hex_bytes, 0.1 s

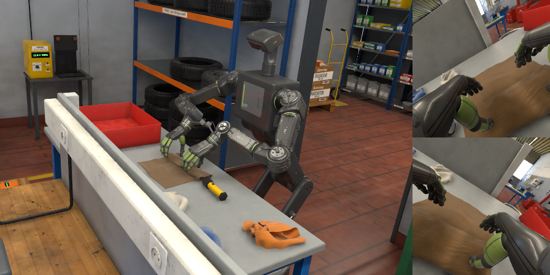R -94 778 1788, -5 97 -25, -80 -19 -56, 70, tips 15 4 124, 21 89 125, 4 89 126, -13 89 122, -27 92 108. L -6 776 1671, -24 97 4, 81 17 56, 70, tips 15 -4 124, 21 -89 125, 4 -89 125, -13 -90 122, -27 -92 108. Base. Camera 1670, 3 36 93, 100 -8 0

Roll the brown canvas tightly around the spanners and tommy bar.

7FF81D8018078048044608008008008008008008008008008008008008008008008037E78057E68097FB469800800800800800800800800800800800800800800800800800800
